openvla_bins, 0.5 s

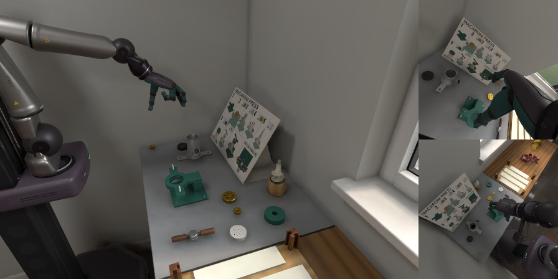R -156 -126 955, 5 86 50, 96 -18 22, 96, tips 15 -12 123, 24 105 124, 6 106 125, -10 40 66, -21 39 60. Base. Camera 700, -5 -86 -50

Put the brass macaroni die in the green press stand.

130 161 148 128 128 128 255 128 128 128 128 128 128 128 128 128 128 128 128 128 128 128 128 128 128
